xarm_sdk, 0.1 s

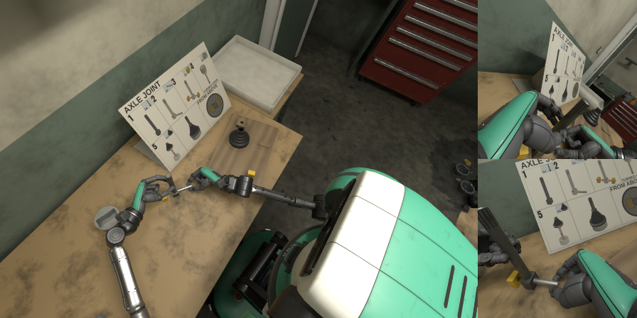R 508 -15 13, 38 69 -62, 88 -47 2, 0, tips 15 38 124, 16 58 125, 7 45 63, -10 43 56, -21 42 50. L 537 45 100, -37 -88 -29, -92 40 -3, 12, tips 15 -32 124, 24 -59 125, 5 -59 125, -10 -43 56, -22 -42 51. Base. Camera 225 170 867, 23 -41 -88, -77 -63 9
right.set_servo_cartesian([507.6, -15.0, 12.8, 177.8, -51.8, 64.0])
right.set_gripper_position(0)
right.move_thumb(15.4, 37.6, 123.8)
right.move_index(16.1, 58.3, 124.9)
right.move_middle(6.8, 44.8, 62.7)
right.move_ring(-10.0, 42.7, 55.9)
right.move_little(-21.4, 42.1, 49.8)
left.set_servo_cartesian([536.5, 44.6, 100.1, -173.5, -73.0, -119.5])
left.set_gripper_position(108)
left.move_thumb(14.9, -31.9, 123.8)
left.move_index(23.9, -59.2, 124.6)
left.move_middle(5.1, -59.0, 125.5)
left.move_ring(-10.2, -42.5, 56.0)
left.move_little(-22.1, -41.7, 50.8)
base.move(0.0, 0.0, 0.0)

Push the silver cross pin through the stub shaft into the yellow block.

right.set_servo_cartesian([502.7, -24.1, 5.1, 178.7, -52.2, 63.1])
right.set_gripper_position(1)
right.move_thumb(16.9, 57.2, 116.0)
right.move_index(19.1, 40.2, 117.9)
right.move_middle(6.8, 44.8, 62.6)
right.move_ring(-10.5, 42.1, 55.7)
right.move_little(-21.7, 42.1, 50.4)
left.set_servo_cartesian([537.0, 44.4, 99.1, -173.6, -73.0, -119.6])
left.set_gripper_position(0)
left.move_thumb(16.2, -52.2, 116.4)
left.move_index(21.8, -50.1, 121.6)
left.move_middle(5.0, -50.3, 121.8)
left.move_ring(-10.6, -42.0, 56.7)
left.move_little(-21.6, -41.7, 51.1)
